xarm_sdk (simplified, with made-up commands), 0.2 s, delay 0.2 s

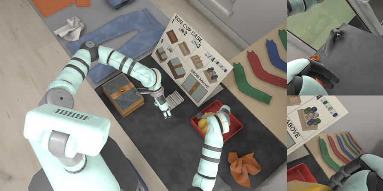R 629 -96 192, 12 3 -99, 96 25 13, 0, tips 12 34 104, 18 46 105, 4 47 105. L 435 82 145, 0 -4 -100, -6 100 -4, 50, tips 13 -8 105, 18 -71 105, 3 -71 105. Base. Camera 122 -228 1228, 24 36 -90, 82 -57 0
right.set_servo_cartesian([628.7, -96.2, 192.4, 172.7, -0.1, 104.6])
right.set_gripper_position(2)
right.move_thumb(11.6, 33.8, 103.8)
right.move_index(17.7, 46.1, 105.0)
right.move_middle(3.7, 47.2, 105.0)
left.set_servo_cartesian([435.4, 81.8, 145.2, -177.9, -0.1, -176.4])
left.set_gripper_position(524)
left.move_thumb(12.7, -8.5, 104.8)
left.move_index(17.8, -70.6, 105.4)
left.move_middle(3.3, -71.0, 105.2)
base.move(0.0, 0.0, 0.0)

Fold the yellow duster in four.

right.set_servo_cartesian([652.3, -95.9, 169.3, 171.0, 0.0, 101.7])
right.set_gripper_position(0)
right.move_thumb(14.7, 50.8, 96.7)
right.move_index(16.8, 34.2, 100.0)
right.move_middle(3.9, 41.0, 101.9)
left.set_servo_cartesian([435.5, 81.9, 145.1, -177.9, -0.2, -176.4])
left.set_gripper_position(527)
left.move_thumb(12.8, -8.2, 104.8)
left.move_index(17.8, -70.8, 105.4)
